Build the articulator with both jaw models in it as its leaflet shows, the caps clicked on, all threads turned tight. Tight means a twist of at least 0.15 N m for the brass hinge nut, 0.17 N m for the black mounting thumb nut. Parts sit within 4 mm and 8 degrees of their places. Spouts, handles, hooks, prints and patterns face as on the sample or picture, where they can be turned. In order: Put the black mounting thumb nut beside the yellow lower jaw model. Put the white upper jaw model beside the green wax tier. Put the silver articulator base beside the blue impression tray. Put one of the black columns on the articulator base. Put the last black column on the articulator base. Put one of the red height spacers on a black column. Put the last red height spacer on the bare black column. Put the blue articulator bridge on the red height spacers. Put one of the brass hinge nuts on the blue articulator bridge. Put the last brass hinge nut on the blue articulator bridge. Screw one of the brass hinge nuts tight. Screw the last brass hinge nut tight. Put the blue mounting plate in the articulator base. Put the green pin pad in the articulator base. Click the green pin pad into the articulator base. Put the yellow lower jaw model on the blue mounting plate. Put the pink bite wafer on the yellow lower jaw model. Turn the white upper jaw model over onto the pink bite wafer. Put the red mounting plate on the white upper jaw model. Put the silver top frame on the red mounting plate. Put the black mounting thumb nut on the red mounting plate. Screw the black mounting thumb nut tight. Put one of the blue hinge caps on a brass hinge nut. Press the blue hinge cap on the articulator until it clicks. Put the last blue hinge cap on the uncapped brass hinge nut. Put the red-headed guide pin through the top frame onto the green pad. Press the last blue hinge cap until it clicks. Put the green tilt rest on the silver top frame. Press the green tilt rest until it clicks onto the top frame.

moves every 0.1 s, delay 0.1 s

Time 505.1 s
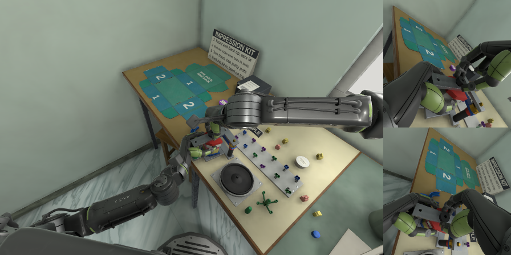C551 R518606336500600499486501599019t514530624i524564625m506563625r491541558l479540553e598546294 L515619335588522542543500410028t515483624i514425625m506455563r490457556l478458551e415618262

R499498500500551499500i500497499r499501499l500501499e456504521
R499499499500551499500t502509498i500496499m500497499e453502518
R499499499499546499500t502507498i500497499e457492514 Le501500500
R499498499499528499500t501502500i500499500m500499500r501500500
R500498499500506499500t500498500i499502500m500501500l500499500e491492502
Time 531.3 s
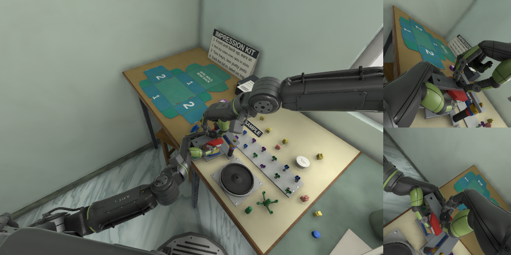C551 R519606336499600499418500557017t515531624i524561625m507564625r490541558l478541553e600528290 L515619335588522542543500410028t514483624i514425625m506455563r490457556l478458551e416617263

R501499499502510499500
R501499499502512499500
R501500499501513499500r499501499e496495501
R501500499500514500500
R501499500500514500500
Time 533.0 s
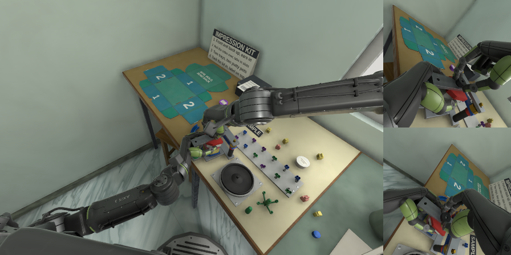C551 R518606335500600501448500585016t511532623i524560625m505564625r490543556l478542551e598527292 L515619335588522542543500410028t514483624i514425625m506455563r490457556l478458551e416617263

Rt499498500i500502500m500502500 Lt501471492
Rt500496500i499504500m500504500
Rt502494500i500508500m500505500r500499502l500499502
Rt504494501i499508500m501505500r500497504l501498503
Rt504497501m501501500r500498507l501498506
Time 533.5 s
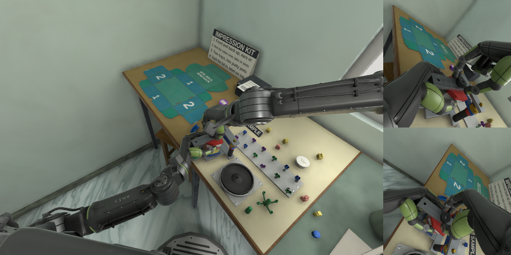C551 R518606336500600500448500586027t511526623i524567625m505570625r490542557l478541552e598527292 L515619335588522542543500410028t514483624i514425625m506455563r490457556l478458551e416617263

Ri499501500r500500504l500500504
R500499499500494500500m500498500r500500503l500500503e499496499
R501499499500484500500r500500502l500500502e499487496
R502499499500478500500t501500500i500499500
R501499499500477500500r500500502
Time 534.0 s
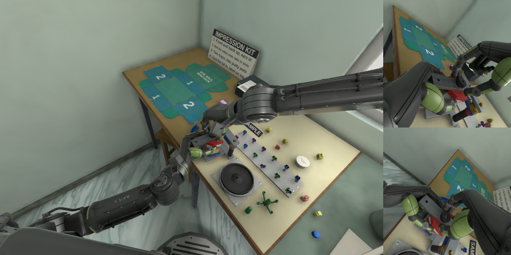C551 R519606336501600500435500576030t514524624i524569625m506569625r490541563l478540558e597525291 L515619335588522542543500410028t514482624i514425625m506455563r490457556l478458551e416617263

R501499500500478501500r500500502l501500501
R501498500500485501500
R501499499500494500500t500504500i500497500m500497500l501499501
Rt500508500i500492500m500493500
Rt501512498i499495499m500495499r500500499l500500499
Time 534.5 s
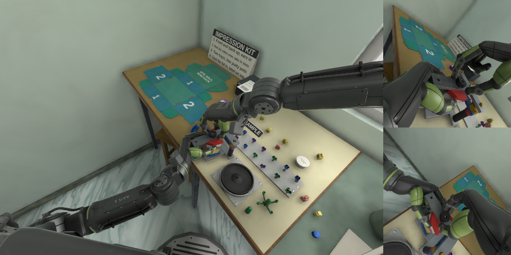C551 R519606336500600500418500557026t515526624i524567625m506568625r490541566l479539559e598523290 L515619335588522542543500410028t514482624i514425625m506455563r490457556l478458551e415617263

Rt500505500i500495500m501500500r500500501l500500501
Rt500505499i500496499m500496499r500499500l500501500
Rt502518494i499489497m500489496r500500498l500500499
Rt503530487i498484494m499483493l501500497
Rt504533485i497483493m499483492r500500497l501500497
Ri497482493m499482492r500500497
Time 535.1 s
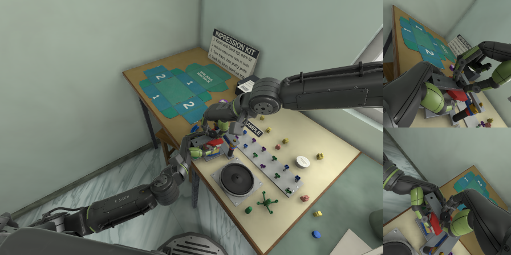C551 R519606336500600500418500557016t516532624i524563625m506565625r490540564l479539558e598523290 L515619335588522542543500410028t514483624i514425625m506455563r490457556l478458551e416617263

Ri497483494r500500497l501500498
Rr500500497l500500498
Rr500500497l500500498
hold
Rr500501497l500501498
hold
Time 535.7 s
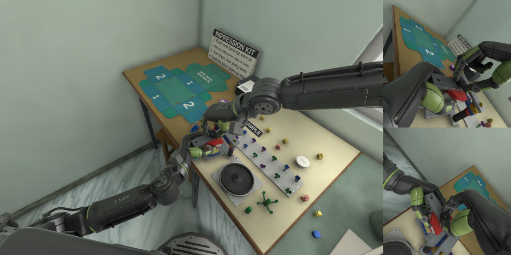C551 R519606336500600500418500557016t516532624i524562625m507565625r490540559l479540554e598523290 L515619335588522542543500410028t514483624i514425625m506455563r490457556l478458551e415617263

hold
R500498499500505500500r500501499l500501498
R500498499501510500500e500500500
R500498499501513500500e504507500
R500499499500514500500r499501499
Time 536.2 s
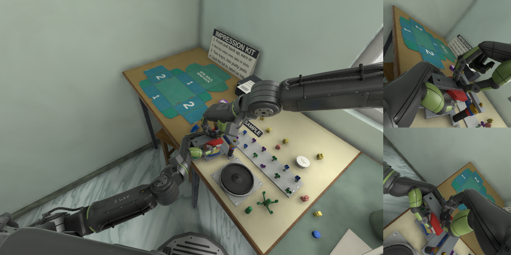C551 R519606336500600501424499565016t514532624i525562625m507565625r490542557l478541551e598523290 L515619335588522542543500410028t514483624i514425625m506455563r490457556l478458551e416617263

R501498499500514500500
R501498499500514500500
R500498500500514500500
R500499500500513500500t509532485m498480491r500501500
R501498500500513500500
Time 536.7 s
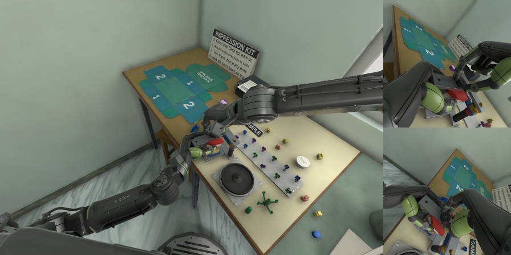C551 R519606336500600501443499582015t510533623i525561625m507565625r490542556l478541551e599526291 L515619335588522542543500410028t514483624i514425625m506455563r490457556l478458551e416617263

R501499500500513499500t512532485
R501499500500510499500
R501499500500507500500
R502498500500506500500
R502498500500505499500t514531485i495484493m501482491
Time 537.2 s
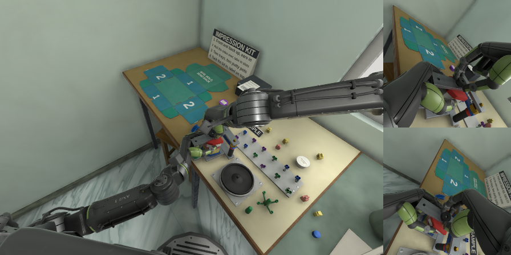C551 R519606336499600501458499591014t509534623i525561625m504564625r490543556l478541551e597528292 L515619335588522542543500410028t514482624i514424625m506455563r490457556l478458551e416617263

R502499500500505499500
R500499499500500500500t515531485 L500499499
R501499499
hold
Rt516532485
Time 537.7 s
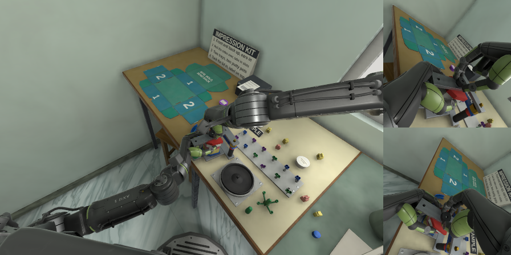C551 R518606335500600501459499591014t510533623i524561625m504564625r490543556l478541551e597528292 L515619335588522542543500410027t514482624i514424625m506455563r490457556l478458551e416617263

hold
Rt514529488i497484494m501484493
Rt506514496i498493498m501492497
Rt498500500i500501500m500501500
Rt498498500i499503500m499502500
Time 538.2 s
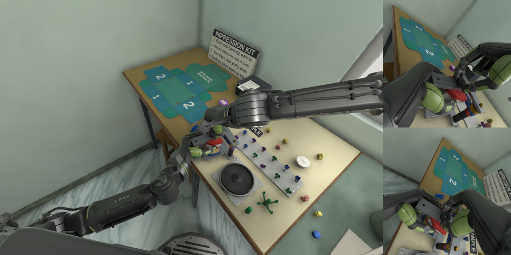C551 R518606335500600501459499591016t512532624i525562625m505565625r490543556l478541551e597528292 L515619335588522542543500410027t514482624i514424625m506455563r490457556l478458551e416617263

Rt499496500i499505500m499504500
Rt502491500i500507500m500507500r500499502l500499502
Rt503492500i499507500m501506500r500500504l501498505
Rt503495500i499504500m502501500r500499504l500499504 L500499499
Rt503499500i499501500r500497504
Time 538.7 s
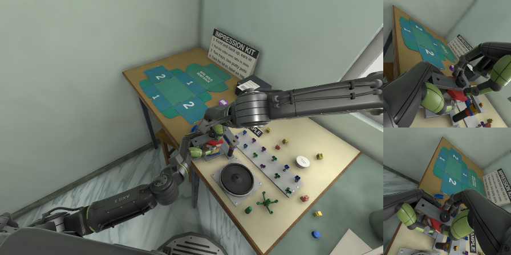C551 R519606336500600501460499592033t513523624i524571625m505572626r490542560l478540555e597528292 L515619335588522542543500410028t514482624i514424625m506455563r490457556l478458551e415617263

Ri500499500r500498504l500500502
Ri500499500r500499505
hold
Rr500500502l501500502
Rr500500501
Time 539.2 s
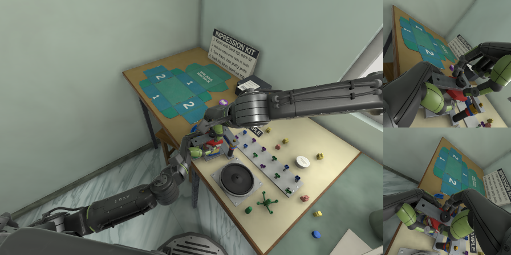C551 R519606336500600501460499592032t515523624i524570625m506570625r490540566l479540558e597528292 L515619335588522542543500410028t514482624i514424625m506455563r490457556l478458551e415617263

hold
Rl500500501 Lt502474494i504527493
Lt501488498i502512498
Rl500500501 Lt500501500i500499500
Lt500503500i500497500
Lt500504500i500496500
Lt500510500i500491500m500501504r500502502l500501501
Lt500508500m500502507r500501504l501502505
Lt501505500i501496500m500502508l500501503
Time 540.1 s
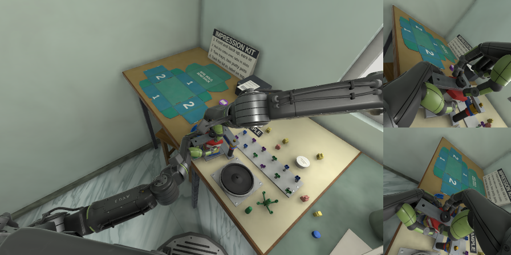C551 R519606336500600501460499592032t515523624i524570625m506570625r490540566l478540559e597528292 L515619335588522542543500410035t514488624i514419625m506455564r490458556l478458551e415617263

Lt501500500m500500506r500501506l501502506
R500495499 Lm500499504
R500490499 Lm500499503r500501505
R500483499 L495498497r500500502l500500502
R500477498 L488496493r500500502
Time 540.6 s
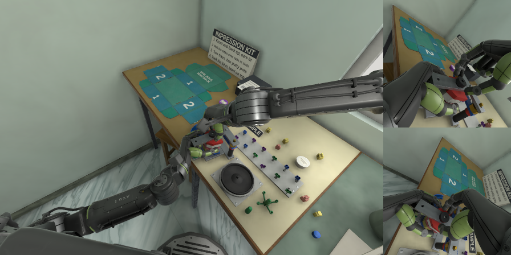C551 R518604336500600501460499592032t515523624i524570625m506570625r490540566l478540559e597527292 L515619335588522542543500410041t515492624i515415625m506456573r490460564l479461558e415617263

R500477498 L479494489
R499482499e500487495 L471492485
R499490499 L467491484e471487475
R500496499 L467492484e475488465
L473493486e480488471
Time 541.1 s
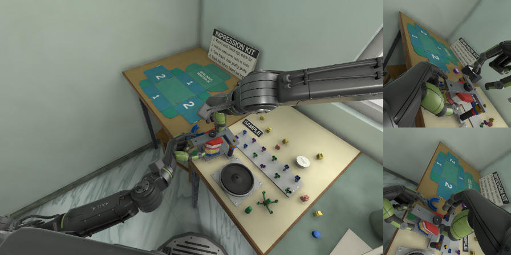C551 R518595335500600501460499592032t515523624i524570625m506570625r490540566l478540559e597521289 L503616329588522542543500410041t515492624i515415625m506456574r490460566l478461559e404612255

L480494489e485490479
L489496494e492494487
Le498498495
L500499499
hold
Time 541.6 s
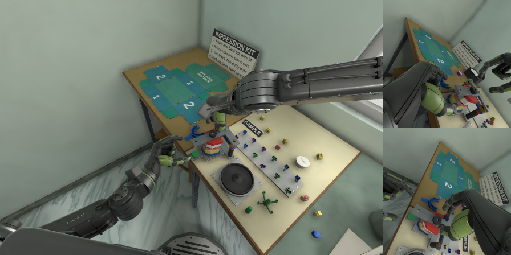C551 R519595336500600501460499592032t515523624i524570625m506570625r490540566l478540559e597521290 L493614324588522542543500410041t515492624i515415625m506456574r490460566l478461559e397608245

hold
R505497500500499500500 L499496501499501501500
R513495503500498500500t500501501i500498500m500497500 L496492505499502504500
R526492508500497500500t500503501i500496500m500496500 L492485511498505508500
R538488512500495500500t500504500 L488479517496508511500t500498500i500503500
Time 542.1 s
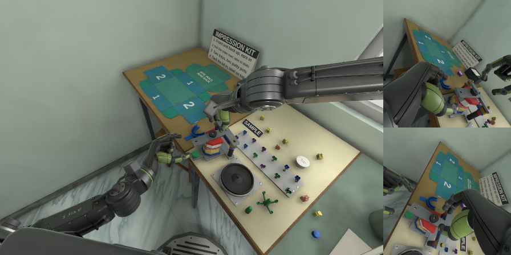C551 R523594337500600500458500591030t515524624i524569625m506569626r490540566l478540559e600521288 L492612326588526540541501409041t515492624i515415625m506456574r490460566l478461559e395606248

R546485514500494500500t501506499i500497500m500497499 L485474520496509514500t500488500i500512500
R550484514500494500500t500502500i500499500m500499500e528501473 L484472522496509516500i500512500
R550483514500494500500t500505499i500498499m500497499e525503474 L484472521495509516500t500489500i500512500
R550483515501493500500t500499500i500500501m500501500e522509478 L483471519495510515500t500491500i500505500
R549484515501493500500i500501500e518511482 L482469513496510515500t500497500i500505500
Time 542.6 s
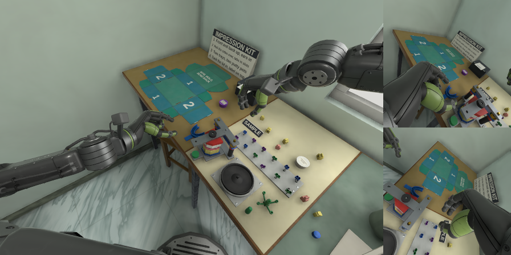C551 R548585345500600500449499586020t515530624i524565625m506565625r490540566l478540559e614521275 L483598338583552522525501403023t515480624i515428625m506456574r490460566l478461559e381579270

R550484515500493500500 L481467507497509515500t500498500
R550484515500493500500 L481468502498509515500l501500500
R549484515500493500500 L481468499498510515500t501491498i501509498m500500499r500500499l501500499
R547484514500494499500 L485477497499509513500t500498500i500502500m500500501r500500501l501500500
R546485514501494499500 L489488497499507509500t501491498i501509498m500500499r500500499l500500499
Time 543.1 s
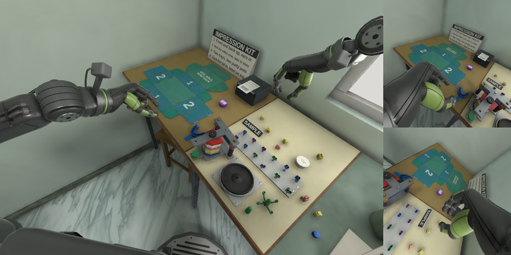C551 R577576355499600500438499578024t515528624i524566625m506566625r490540566l478540559e622529268 L471581340566575505506501400011t516472624i516436625m506456574r490460565l479461559e375557273

R536488511501495499500e498502504 L493499497499504505500t499502501i499496501m500500501r500500501l500500501
R524492507500496499500 L497504498
R512494503 L500505498
hold
Lt500501500
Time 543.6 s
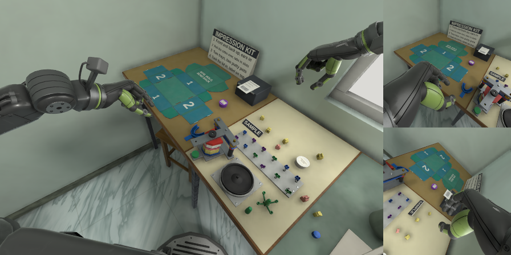C551 R589573359500600501433500575024t515528624i524566625m506566625r490540566l478540559e621530269 L469583339563578501502500400014t515474624i515433625m506456574r490460566l479461560e375556272

hold
hold
B496497495
B486489484
Ri500499500 B474480470
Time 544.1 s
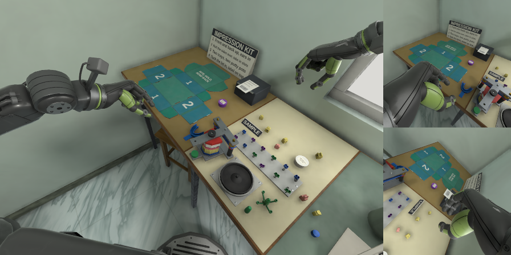C551 R589573359501600500433500575024t515528624i524566625m506566625r490540566l478540559e621530270 L469583339563577501502500400015t515474624i515433625m506456575r490460566l479461560e375556271

R506498492501500501500 B464472458
L505495492 B457467450
B454466448
R497499501 B457468450
R494499503 L496501503500500500500 B464472458
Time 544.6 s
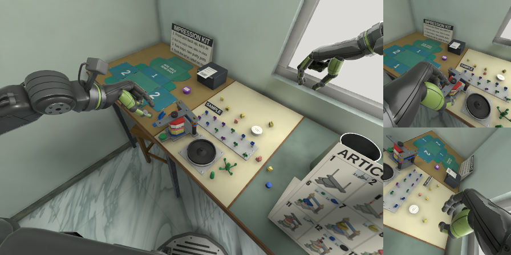C551 R589573359499600501433499575023t515528624i524566625m506566625r490540566l478540559e618531274 L469582339563578502502500400015t515474624i515432625m506456575r490460566l479461560e371556273

L495502505 B473479468
B485489482
B494495491
B493490488
B485478476
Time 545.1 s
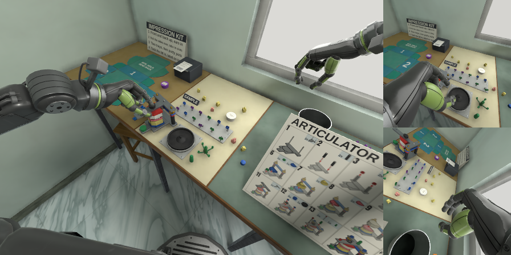C551 R589573360500600500433500574023t515528624i524566625m506566625r490540566l478540559e622530269 L469583340563578502503500400015t515474624i515432625m506456575r490460566l479461560e376556272

B475466462
B468458453
B465454449
B467455450
B471461456
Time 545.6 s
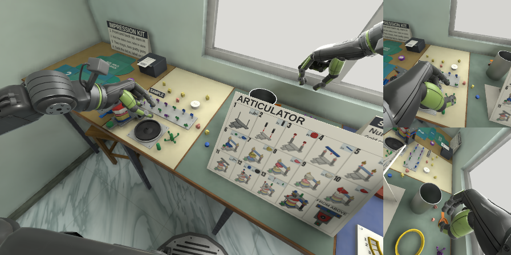C551 R590573358499600501434499575023t515528624i524566625m506566625r490540566l478540559e618531273 L469582339562578502502501400015t515474624i515432625m506456575r490460566l479461560e370556273

B477471466
L493502504 B486482478
B495492490
B497491490
B493480480
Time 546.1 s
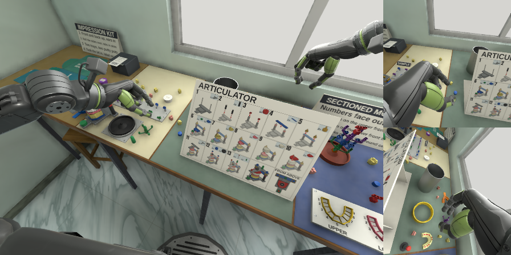C550 R588573360500600501433499575023t515528624i524566625m506566625r490540566l478540559e620530272 L468582340563578502502500400015t515474624i515432625m506456575r490460566l479461560e374556273

B487466466
B483455455
B480448449
B479447448
B481452452
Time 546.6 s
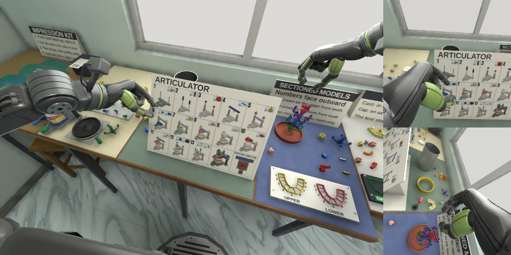C551 R590573358499600501434499575023t515528624i524566625m506566625r490540566l478540559e618531272 L470582339563578502502501400015t515474624i515432625m506456575r490460566l479461560e371557272

B485460459
B489471470
B494485484
B498493492
B499488488
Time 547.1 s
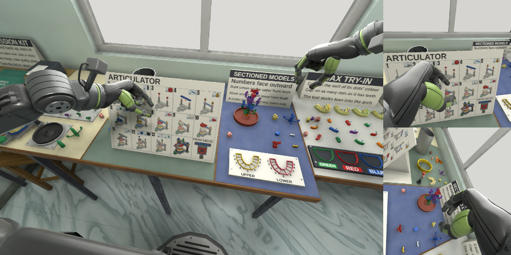C550 R588573360500600501433499575023t515528624i524566625m506566625r490540566l478540559e620530271 L468582340563578502502500400015t515474624i515432625m506456575r490460566l479461560e374556273

B498475477
B496461464
B494451456
B494447452
B494447452
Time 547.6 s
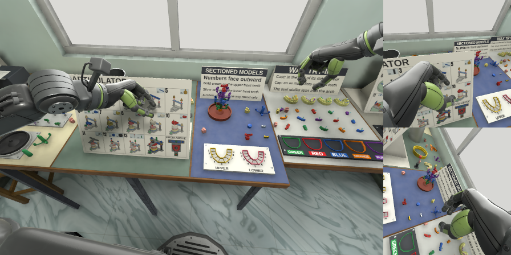C551 R591573359500600501434500575023t515528624i524566625m506566625r490540566l478540559e619531271 L471582339563578502502500400015t515474624i515432625m506456575r490460566l479461560e373557271

B494453456
B495461464
B497473474
B499486487
hold
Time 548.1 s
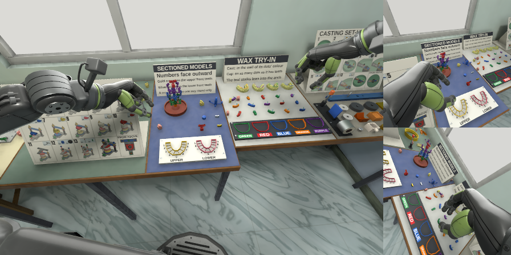C551 R588573360499600501433499575023t515528624i524566625m506566625r490540566l478540559e618530271 L468582340562578502502500400015t515474624i515432625m506456575r490460566l479461560e372556272

hold
hold
hold
hold
hold
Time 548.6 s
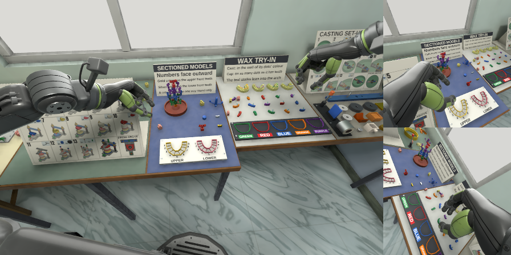C551 R589573359500600501433500575023t515528624i524566625m506566625r490540566l478540559e622530269 L469582339563578502502500400015t515474624i515432625m506456575r490460566l479461560e376556272

hold
hold
hold
L504502503500500502500
L510506507500500504500
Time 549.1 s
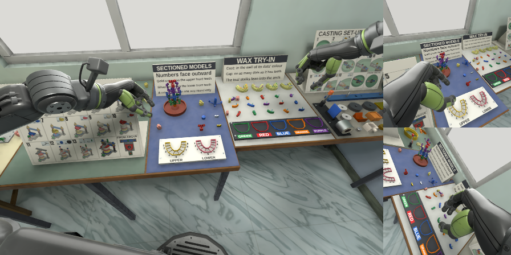C551 R589573359500600501433499575023t515528624i524566625m506566625r490540566l478540559e621530269 L469583340562578502502500400015t515474624i515432625m506456575r490460566l479461560e375556272

L517511513501501507500
L522514518501501509500
L519512516500501508500
L512508510500500506500
L505504503
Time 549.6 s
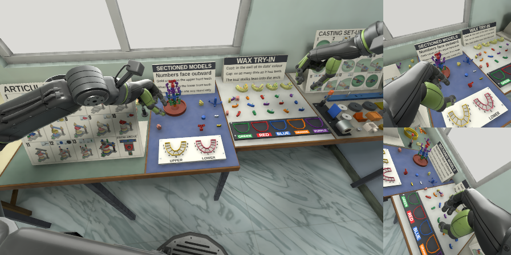C551 R589573359500600501433500575023t515528624i524566625m506566625r490540566l478540559e621530269 L478589347552585500501500400015t515474624i515432625m506456575r490460566l479461560e385566287

L501500499501500501500
hold
L500499499
L501500500
L505503504500500502500
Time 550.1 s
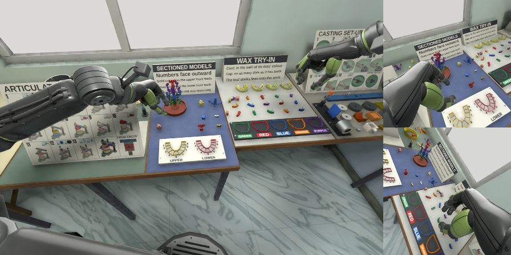C551 R589573359500600501433499575023t515528624i524566625m506566625r490540566l478540559e621530269 L479590348550586501501501400015t515474624i515432625m506456575r490460566l479461560e387568290

L511507509500500505500
L520513516500501508500
L528519523501501512500
L533524528501501514500
L535524529501501515500
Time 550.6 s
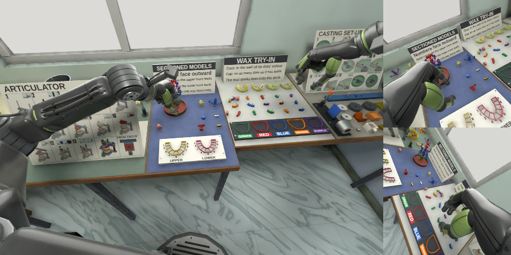C551 R589573359500600501433499575023t515528624i524566625m506566625r490540566l478540559e621530269 L490600359534594500499500400015t515474624i515432625m506456575r490460566l479461560e404573304

L535524529501501515500e553501530
L534525529501501515500
L533525528502501515500
L531525526502500514500
L524524521501500511500
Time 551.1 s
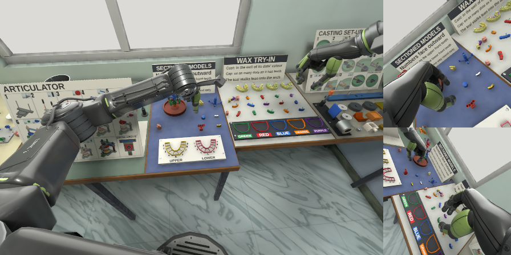C551 R589573359500600501433499575023t515528624i524566625m506566625r490540566l478540559e621530269 L507615374507600499497500400015t515474624i515432625m506456575r490460566l479461560e433574317

L516522515501500507500
L507517507501500503500
L501511502
hold
L499501499
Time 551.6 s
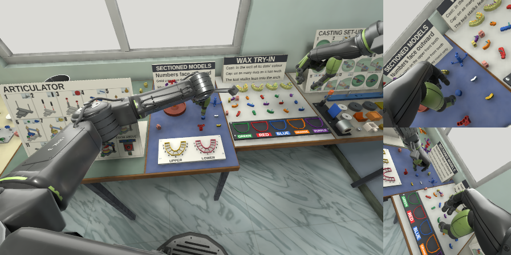C551 R589573359500600501433499575023t515528624i524566625m506566625r490540566l478540559e621530269 L511623379500600500496500400015t515474624i515432625m506456575r490460566l479461560e442575318

L499499499
hold
hold
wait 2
L498498499
hold
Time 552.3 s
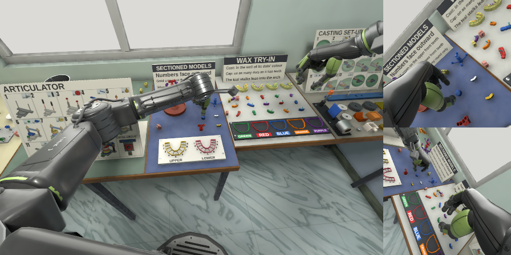C551 R589573359500600501433499575023t515528624i524566625m506566625r490540566l478540559e621530269 L511623379500600500496500400015t515474624i515432625m506456575r490460566l479461560e442576318

hold
hold
L499503499
L500508499
L501515499500501501500
L501519499e506505498
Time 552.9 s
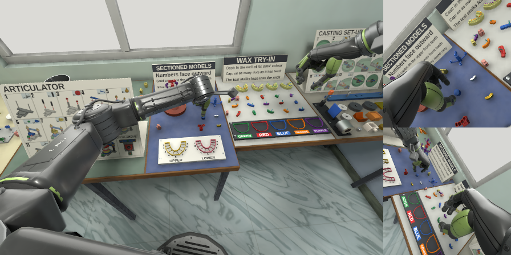C551 R589573359500600501433499575023t515528624i524566625m506566625r490540566l478540559e621530269 L512626379500600500496500400015t515474624i515432625m506456575r490460566l479461560e442576317

L500517498499500500500e504504498
L499513499
L499508499
L499504499
hold
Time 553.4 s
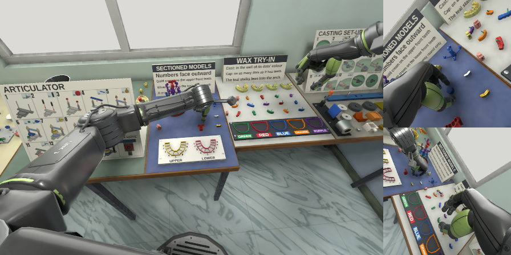C551 R589573359500600501433499575023t515528624i524566625m506566625r490540566l478540559e621530269 L512634378499600499496499400015t515474624i515433625m506456575r490460566l479461560e444579316

hold
Lt500495500i500505500
hold
Lt500495500i500505500
Lt500495500i500506500
Lt500496500i501506500
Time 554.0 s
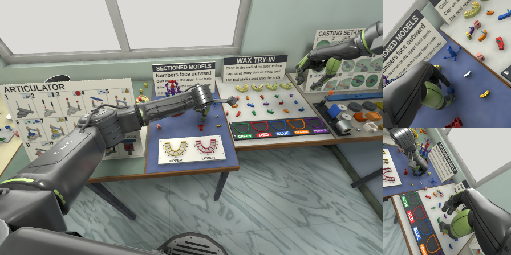C551 R589573359500600501433499575023t515528624i524566625m506566625r490540566l478540559e621530269 L512634379499600499496499400008t515469624i515436626m506456574r490460566l479461560e444579316

Lt500496500i501507500
Lt500499500i501505499
Lt500495498i501508497m500500499r500500499l500500499
Lt501490497i502512496m500500497r500500497l501500497
Lt502487496i502512496
